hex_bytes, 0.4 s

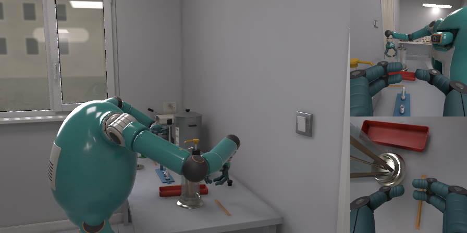R 164 513 1349, -30 89 34, 90 15 40, 13, tips 0 -16 129, 12 14 130, -12 14 130. L -97 359 1791, 23 0 -97, -97 -1 -23, 21, tips 0 20 129, 12 -18 131, -12 -18 131. Base. Camera 614, 0 15 99, 100 2 0

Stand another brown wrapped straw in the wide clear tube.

7599139A36964E791AE67800800800800800800800800800800800800800800800D64800800800800800800800800800800800800
